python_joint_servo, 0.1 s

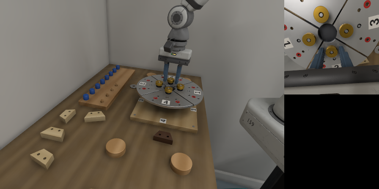R joints 36 21 126 0 34 -99, 394 -243 114, 0 0 -100, 89 -46 0, 35. Torso joints 554. Base. Camera 575 338 388, -10 -86 -51, -99 9 6
arm.servo_j([0.630, 0.362, 2.192, 0.003, 0.590, -1.720])
arm.gripper.move(0.035)
torso.move(0.554)
base.move(0.000, 0.000, 0.000)

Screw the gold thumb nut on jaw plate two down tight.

arm.servo_j([0.630, 0.361, 2.192, 0.001, 0.590, -2.233])
